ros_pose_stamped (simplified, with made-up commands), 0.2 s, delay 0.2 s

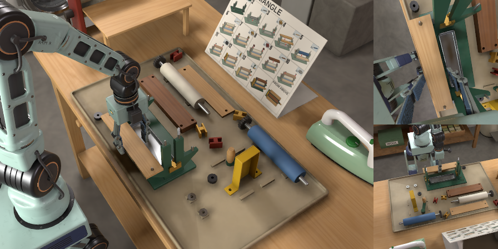R 323 71 109, 0 0 -100, 100 0 0, 68. Base. Camera -9 -695 1112, 37 55 -75, 83 -56 0
pose: {position: {x: 0.3232, y: 0.0710, z: 0.1093}, orientation: {x: 0.708, y: 0.706, z: -0.001, w: 0.000}}
gripper: {position: 0.0680}
base: {forward: 0.0000, left: 0.0000, turn_left: 0.000}

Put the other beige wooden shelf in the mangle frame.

pose: {position: {x: 0.3669, y: 0.0785, z: 0.1379}, orientation: {x: 0.709, y: 0.706, z: 0.000, w: 0.001}}
gripper: {position: 0.0621}
base: {forward: -0.0001, left: 0.0001, turn_left: 0.000}
